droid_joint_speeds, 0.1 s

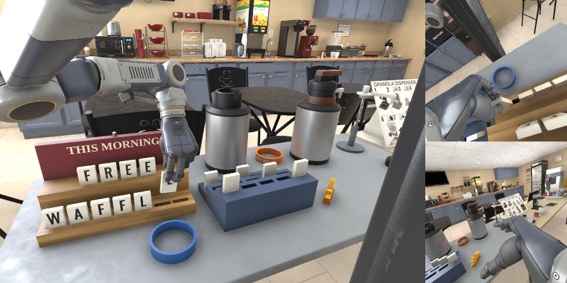R joints 29 -22 46 125 87 -87 -16, 298 -304 1049, 52 62 -58, 85 -45 28, 96, tips 15 -12 123, 21 106 124, 4 106 125, -13 107 122, -28 104 102. L joints 64 53 -93 83 75 -101 -118, 359 285 865, 8 16 -98, 79 59 16, 8, tips 15 -34 124, 24 -56 126, 6 -58 125, -10 -43 56, -22 -41 51. Torso joints 666. Base. Camera -141 107 1173, 91 14 -39, 16 -99 2

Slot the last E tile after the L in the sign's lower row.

[0.00, 0.01, 0.01, 0.01, -0.01, -0.01, 0.02, 0.00, 0.000, 0.000, 0.000, 0.000, 0.000, 0.000, 0.000, 0.000, 0.000, 0.000, 0.000, 0.000, 0.000, 0.000, 0.000, 0.04, -0.01, -0.23, -0.05, -0.18, 0.10, -0.34, 1.00, 0.000, 0.000, 0.000, 0.000, 0.000, 0.000, 0.000, 0.000, 0.000, 0.000, 0.000, 0.000, 0.000, 0.000, 0.000, -0.004, 0.000, 0.000, 0.00]
